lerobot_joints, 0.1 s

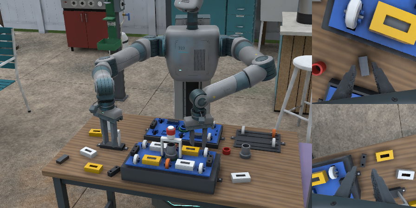R joints 92 27 -80 45 -97 98 -130, 800 -337 163, 0 0 -100, -54 -84 1, 40. L joints 94 16 -107 87 95 -74 86, 641 37 40, 0 0 -100, 29 -96 0, 44. Torso joints 650. Base. Camera 2129 25 994, -89 -11 -44, -10 99 -4
{"right_j1.pos": 91.6, "right_j2.pos": 27.0, "right_j3.pos": -80.5, "right_j4.pos": 45.0, "right_j5.pos": -96.6, "right_j6.pos": 98.2, "right_j7.pos": -129.9, "right_grip.pos": 31, "left_j1.pos": 94.5, "left_j2.pos": 16.5, "left_j3.pos": -107.0, "left_j4.pos": 87.0, "left_j5.pos": 95.0, "left_j6.pos": -74.4, "left_j7.pos": 86.3, "left_grip.pos": 34, "t1.pos": 649.5, "forward.pos": 0.0, "left.pos": 0.0, "turn_left.pos": 0.0}

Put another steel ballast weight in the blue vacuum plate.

{"right_j1.pos": 91.6, "right_j2.pos": 27.0, "right_j3.pos": -80.5, "right_j4.pos": 45.1, "right_j5.pos": -96.6, "right_j6.pos": 98.2, "right_j7.pos": -129.9, "right_grip.pos": 31, "left_j1.pos": 93.2, "left_j2.pos": 16.3, "left_j3.pos": -107.4, "left_j4.pos": 86.7, "left_j5.pos": 93.8, "left_j6.pos": -73.5, "left_j7.pos": 86.4, "left_grip.pos": 34, "t1.pos": 649.6, "forward.pos": -0.1, "left.pos": 0.2, "turn_left.pos": 0.0}
